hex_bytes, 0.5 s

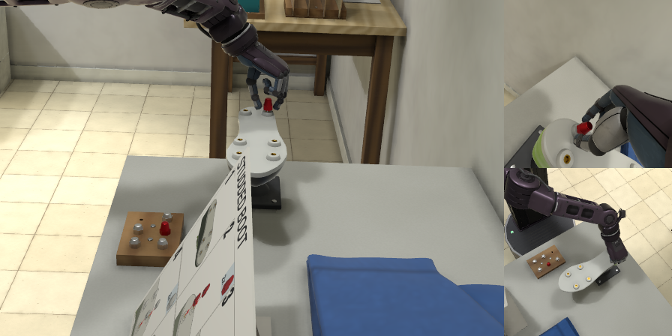R 50 529 1387, 0 100 0, 100 0 0, 10, tips 13 23 104, 14 54 106, 6 37 59, -8 35 53, -18 34 47. Base. Camera 1499, 2 43 90, 100 -4 0

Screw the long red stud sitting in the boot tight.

800800800800800800FFF8128C77F18137307DC800800800800800800800800800800800800
